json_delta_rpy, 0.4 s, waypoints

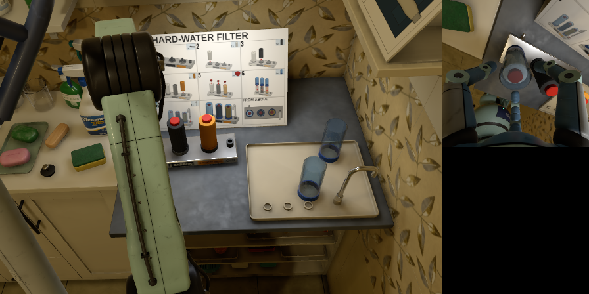R 415 318 163, 0 -1 -100, 36 -93 1, 72, tips 0 -44 146, 38 22 146, -38 22 146. Base. Camera -166 -179 910, 58 27 -77, 37 -93 -4

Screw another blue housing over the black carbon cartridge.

{"arm": {"position": {"x": 3.7, "y": -51.3, "z": 42.1}, "rotation": {"roll": 0.1, "pitch": 0.1, "yaw": 22.0}, "grip": 0.51, "thumb": {"thumb_x": 0.0, "thumb_y": -0.2, "thumb_z": 0.1}, "index": {"index_x": 0.6, "index_y": 0.4, "index_z": 0.1}, "middle": {"middle_x": -0.2, "middle_y": 0.1, "middle_z": 0.1}}, "base": {"forward": -0.1, "left": 0.0, "turn_left": 0.0}}
